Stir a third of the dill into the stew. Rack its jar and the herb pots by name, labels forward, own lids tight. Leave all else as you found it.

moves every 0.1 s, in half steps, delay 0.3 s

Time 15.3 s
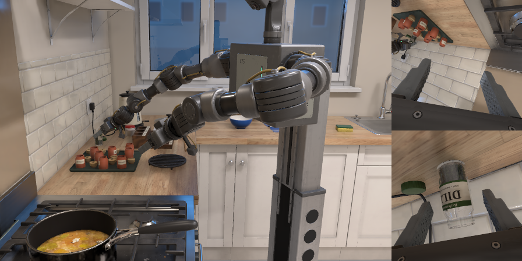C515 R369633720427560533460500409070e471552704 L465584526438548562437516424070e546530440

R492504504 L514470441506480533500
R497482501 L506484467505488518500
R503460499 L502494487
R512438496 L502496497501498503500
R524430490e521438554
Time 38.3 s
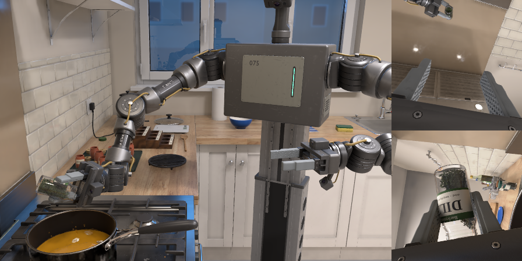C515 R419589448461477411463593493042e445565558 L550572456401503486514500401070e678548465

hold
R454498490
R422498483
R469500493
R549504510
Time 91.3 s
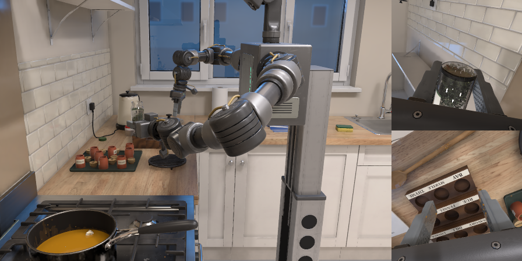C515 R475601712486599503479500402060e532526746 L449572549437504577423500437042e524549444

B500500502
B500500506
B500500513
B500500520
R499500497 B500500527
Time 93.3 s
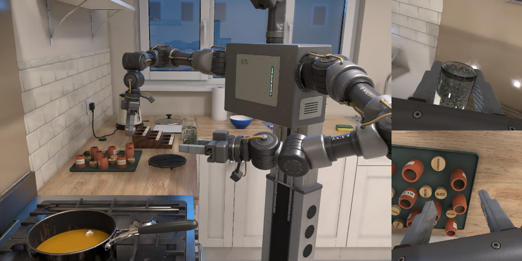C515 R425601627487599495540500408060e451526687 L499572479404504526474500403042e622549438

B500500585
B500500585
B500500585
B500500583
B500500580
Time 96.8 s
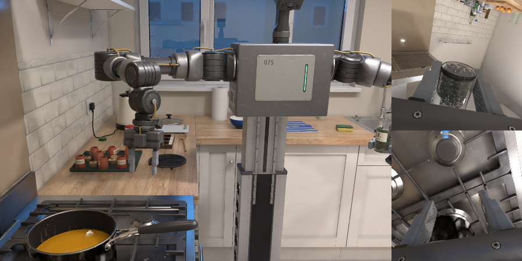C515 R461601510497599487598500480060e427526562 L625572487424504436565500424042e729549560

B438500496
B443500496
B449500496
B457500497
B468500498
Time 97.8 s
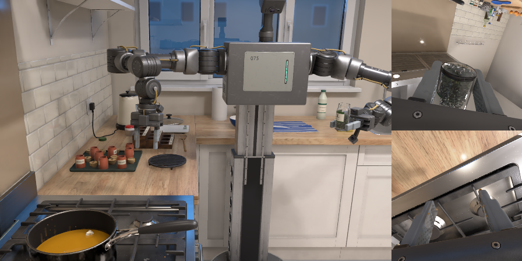C515 R456601567497599486597500477060e423526622 L619571539422504437563500422042e724549612

R497500505 B500500461
L494496505 B500500451
R495500507 B500500441
B500500434
B500500428
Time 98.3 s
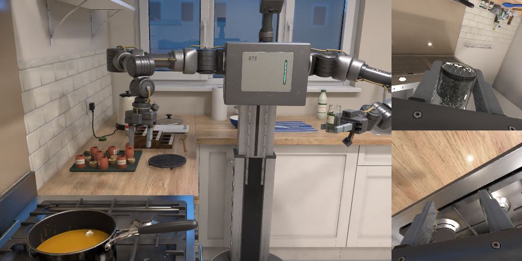C515 R447601577495599487595501469060e420526633 L607572535417504445555500417042e720549601

R500500500 L498500499 B500500425
B500500423
R499498504 B500500421
B500500423
B500500427
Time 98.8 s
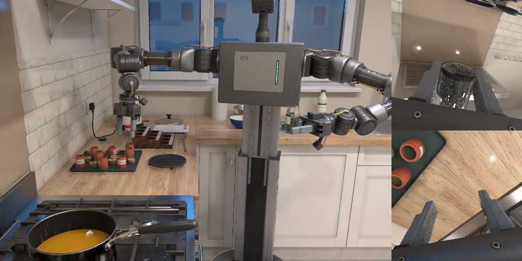C515 R425601619492599489582500443060e416526683 L566572532404504471529500404042e691549561

B500500432
B499500439
B499500447
R503500499 L504498501 B500500457
R501500498 B500500469
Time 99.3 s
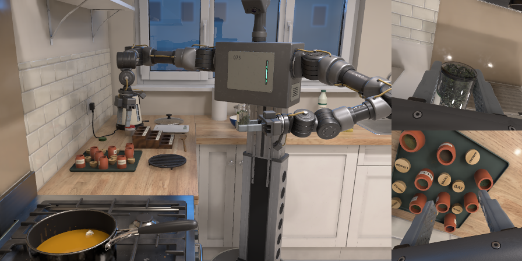C515 R417601657489599491566500425060e422526719 L532572539400504495505500400042e664549539

R501500496 B500500480
hold
R502498497 L504500498
R502498497
hold
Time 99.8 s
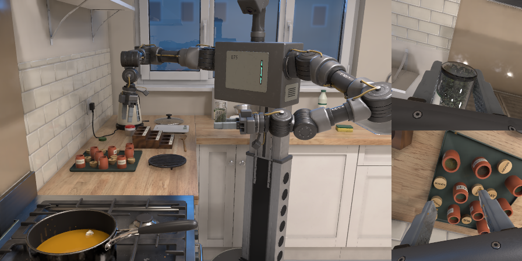C515 R417601678488599492556500417060e431526741 L516572546400504508492500400042e645549528

hold
hold
R482512509501510496500
R462524520502522490500e500500500
R437542539503538482500e500502500
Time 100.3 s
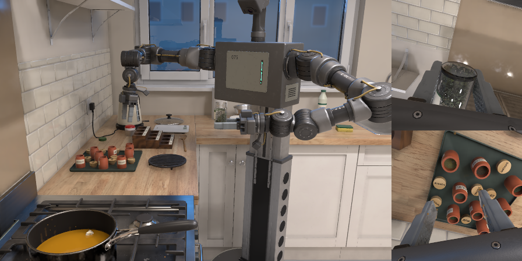C515 R417601677488599493556500417060e431526740 L517572546400504507493500400042e645549528

R415552553502550480500
R404560572503556482500
R402558585502556487500
R406552600501554491500
R412544609502552497500
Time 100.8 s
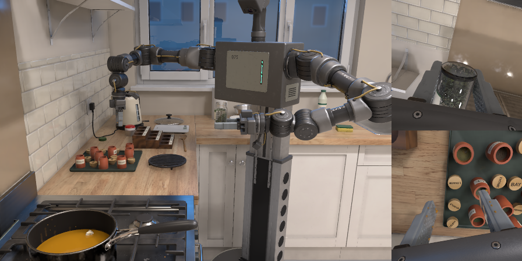C515 R404610685499600496531496405060e431526740 L517572546400504507493500400042e645549528

R418536618504548501500
R423530622505546503500
R428522628504544508500
R435516633506540512500
R444508629508536513500
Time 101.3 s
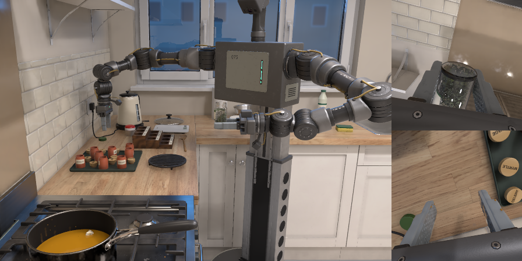C515 R382621710503600497488497401060e430531739 L517572546400504507493500400042e645549528

R455506617508532513500
R471516580506520509500
R486530544504510505500
R494526515
hold
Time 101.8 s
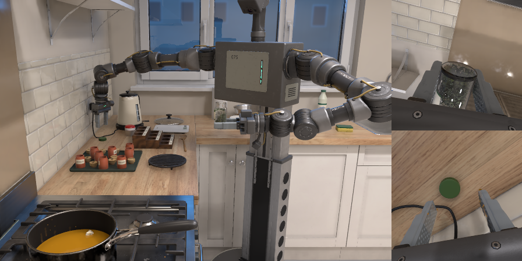C515 R368624740495600502458499409060e430534738 L517572546400504507493500400042e645549528

hold
hold
hold
hold
R501524498
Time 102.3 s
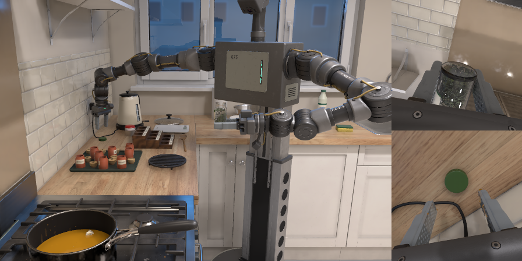C515 R367628744494600503456500410060e430537736 L517572546400504507493500400042e645549528

R501550498e497522486
R501566498
R501568498
R501560498
R501548498
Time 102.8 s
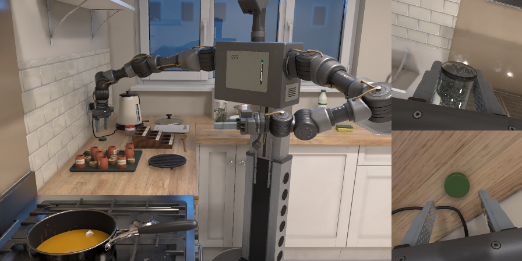C515 R367634744494600503456500410060e429540735 L517572546400504507493500400042e645549528

R500526500
R500510500500500500473
hold
hold
hold
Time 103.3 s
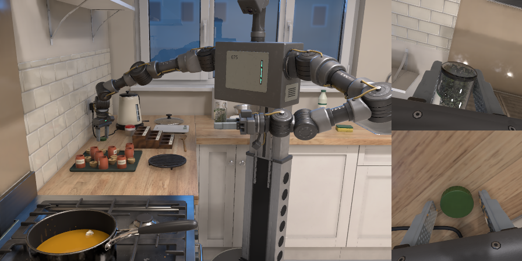C515 R368646743494600503456500410060e429549729 L517572546400504507493500400042e645549528

hold
hold
R502496501
R502476501
R506454499
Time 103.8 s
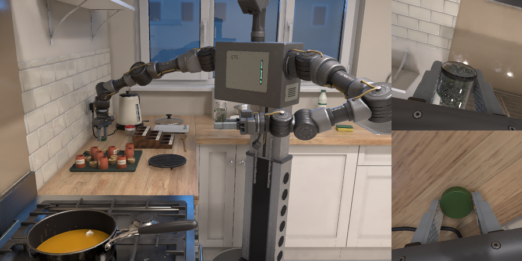C515 R367646743494600503456500410042e429550728 L517572546400504507493500400042e645549528

R521434495
R541426490
R569420482
R586420477
R580434480
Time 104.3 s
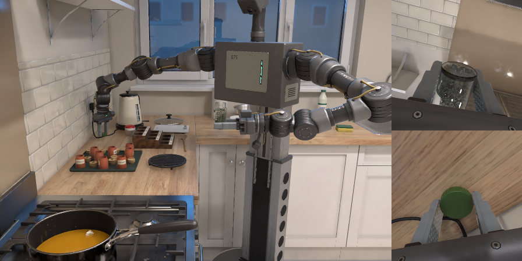C515 R370637743494600503456500410042e430542735 L517572546400504507493500400042e645549528

R560454483
R532476488
hold
hold
hold
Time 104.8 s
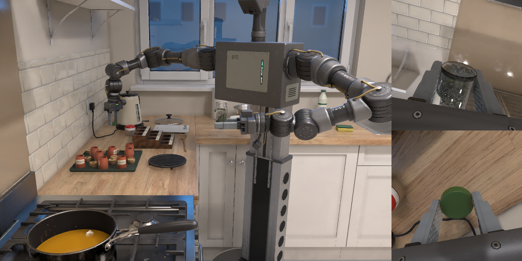C515 R386621738493600503456500410042e442530758 L517572546400504507493500400042e645549528

hold
B500500502
B500500511
B500500523
R499500497 L501500498 B500500535
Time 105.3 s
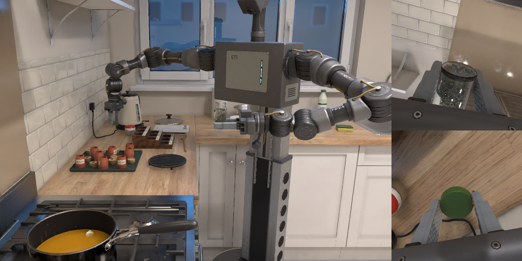C515 R387621738494600503456500410042e442530759 L517572546400504507493500400042e645549528

R501498496 L504500498 B500500546
R501498496 B500500556
R501498496 L504500498 B500500564
B500500570
R501500498 L503500499 B500500575
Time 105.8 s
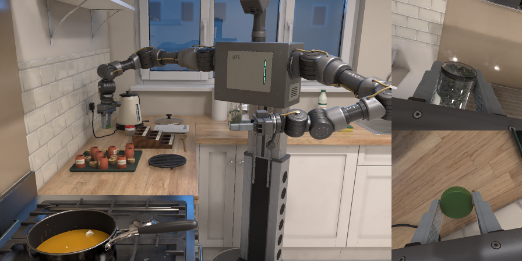C515 R379621710494600502469500405042e431530739 L535572538400504493507500400042e664549539

B500500578
B500500580
B500500577
B500500575
B500500570
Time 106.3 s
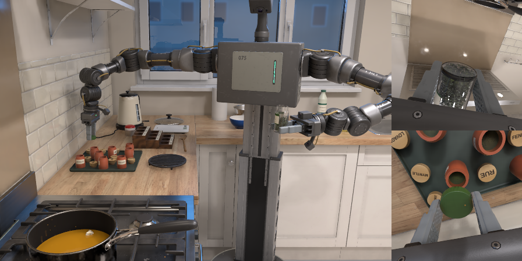C515 R376621659493600501494500400042e420530705 L570572532405504469531500405042e691549561

B500500563
B500500556
B500500546
R499500502 L497498501 B500500535
R498500503 B500500523
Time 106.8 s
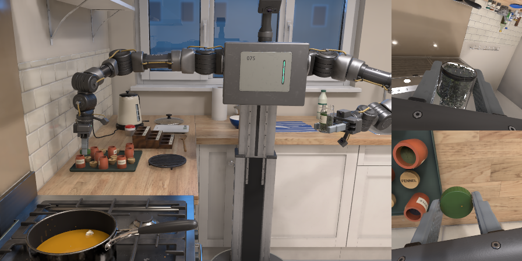C515 R386621607493600499520500402042e416530661 L606572535416504445555500416042e717549595

R497500505 B500500511
R497500505 L496498499 B506500503
B520500500
B536500499
B546500499
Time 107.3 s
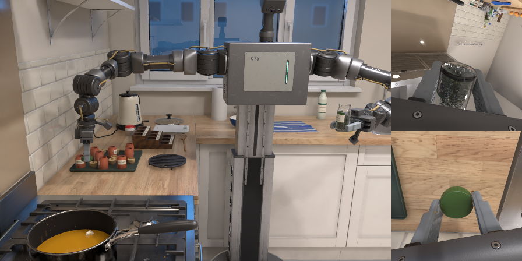C515 R393621590493600498529500404042e419530643 L619572538422504438562500422042e725549612

L503510482 B546500500
R502502494 B539500500
B522500500
B507500497
B499500488
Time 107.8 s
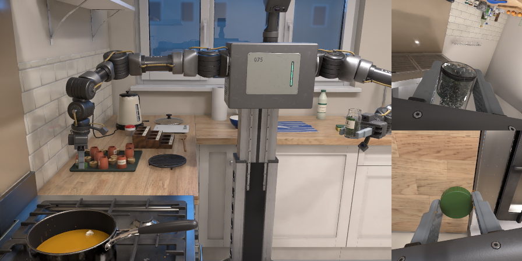C515 R393621568493600499529501404042e419530626 L619572516422504438562501422042e725549594

B498500475
R498500503 L497498501 B499500461
R498504492500500500500 B500500450
R497504493 B501500441
B501500433
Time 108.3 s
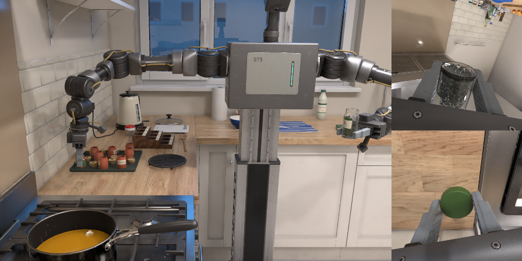C515 R390620578493600498524500403042e419530626 L613571515419503441559500419042e723549583

L499494509 B500500427
B499500424
R499500504 B500500423
L499502497 B500500424
B500500427
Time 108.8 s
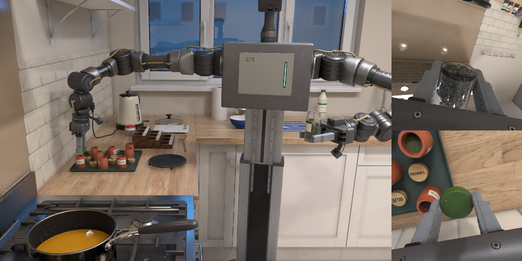C515 R378621624493600500500500400042e418530662 L579572508407504463537500407042e705549552

B500500434
R502498501 B500500441
B500500450
R502498497 B500500461
L504500498 B500500474
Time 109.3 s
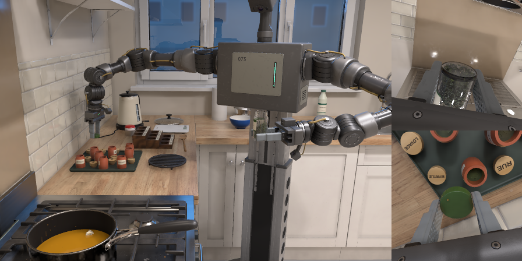C515 R378621678493600502474500403042e428530706 L542572513401504488512500401042e674549521

R499498494 B500500488
R499498494 L505500496
hold
L503500499
hold
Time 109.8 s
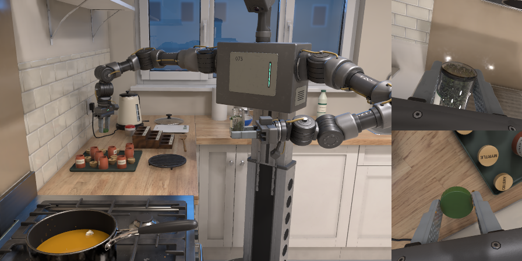C515 R382621698493600502464500407042e437530725 L528572518400504499501500400042e657549510

hold
hold
hold
R503498475500480500500 L484510513500504500500
R505498447498456499500 L466522528500508500500
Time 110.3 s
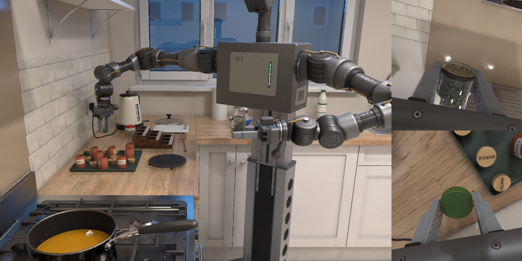C515 R382621698493600502464500407042e436530724 L529572517400504499501500400042e658549511

R507498410497424498500 L444536542500510500500
R509498385497402498500 L433544548500512500500
R513494365497388498500 L428546555500514500500
R520492363497382498500 L430546556500514500500e418538492
R524488363496380499500 L432546555500514500500
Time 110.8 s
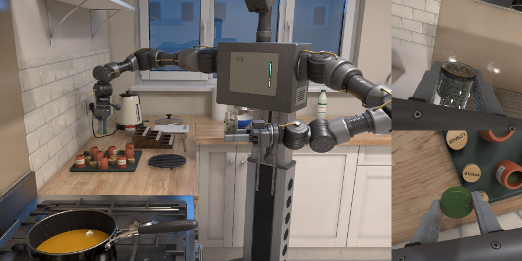C515 R383620686494600499499499400042e434530721 L522576523400504504496500400042e652553509

R528486368493380503500 L432546555500514500500
R533484372492380504500e473494433 L431546557500516500500
R535482376494382505500 L431546554500514500500
R538478378493380507500 L431546554500514500500
R545476383494380508500 L431546554500514500500e415530517
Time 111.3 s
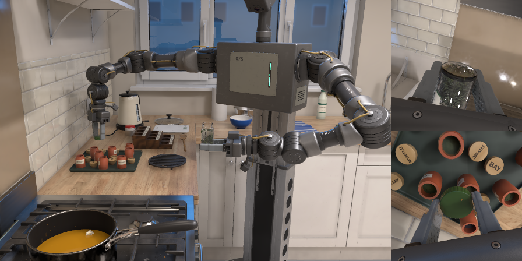C515 R388618653499600491583496444042e427532705 L504588537401503516484500401042e632564508

R547472387493380510500 L431546557500514500500
R551472392493382510500e489478424 L432546555501514498500
R555470397493380510500e489470424 L432546555501514498500
R558468399492380512500e495466423 L434542554500514500500
R560468403491380513500 L444538546500512500500
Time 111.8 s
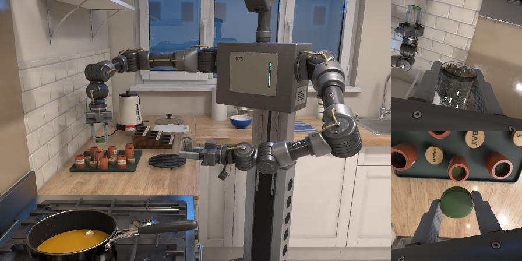C515 R398612624503599487591502540042e422530688 L487599550404503528472500404042e612572512

R563468410491382513500 L459530535498510499500
R565468416493380514500 L477516518
R567466417493382514500 L493504507
R571466422493382514500e512464426
R573466426493380514500
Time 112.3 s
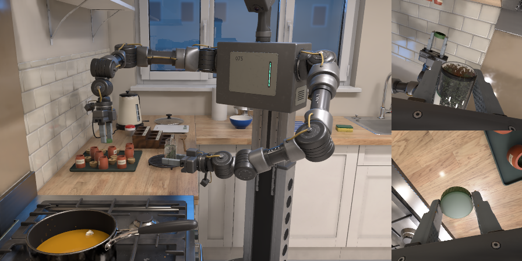C515 R412605600507599486514513598042e421523669 L473609561408504538462500407042e594579520

R573466434493380514500
R573466436494380515500
R574466442494380515500
R571470450495390514500
R547480467496426509500
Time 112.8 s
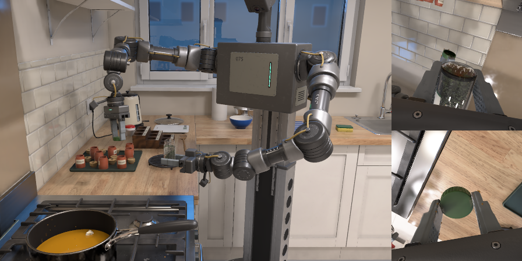C515 R429597582508599488423514562042e424515652 L473609562408504538462500408042e593579520

R522490486
R503498499498494499500
hold
hold
hold
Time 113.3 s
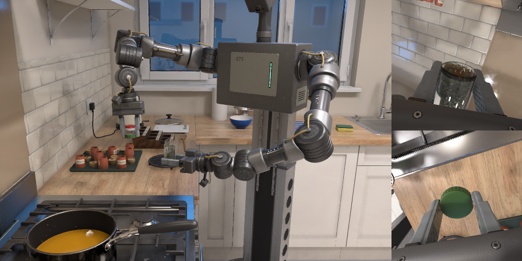C515 R441592573506599490400507505042e428509639 L473609562408504538462500408042e593579520

hold
R504498498
L501500498
hold
hold
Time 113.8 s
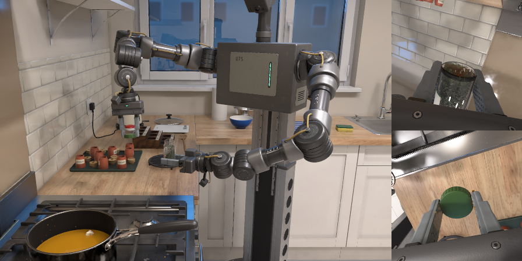C515 R441592573507599489400508505042e428509640 L473609562408504538462500408042e593579520

L502498501
hold
R516494491499476504500
R542482478499432509500e525466461
R566474465500396514500e536454445
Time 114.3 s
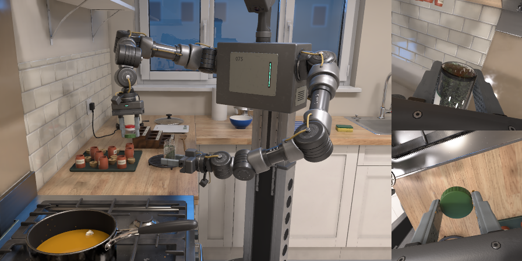C515 R441592573507599489400508505042e428509640 L473609562408504538462500408042e593579520

R576470460499384516500
R578472464500382514500
R577472470500380514500
R575474476503380514500 L499500502
R572476480505382513500
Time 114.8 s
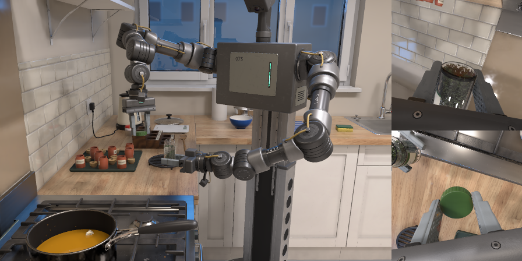C515 R453587567504600492419499441042e434502630 L473609562408504538462500408042e593579520

R572478484507382515500e560454449
R569482485505384513500e561454454
R560492488505402511500e551468462
R539510493504436508500
R518518498502468504500
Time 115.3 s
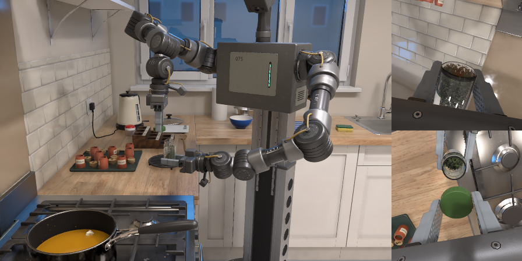C515 R471581561497600496506497400042e446492617 L473609562408504538462500408042e593579520

hold
R500504500
hold
hold
hold
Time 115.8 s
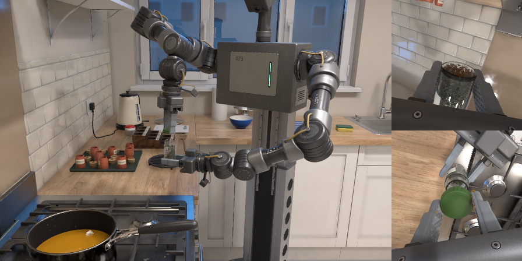C515 R478583560494600497545500411042e454489611 L473609562408504538462500408042e593579520

hold
R497500501
L499500502
R499500502
hold
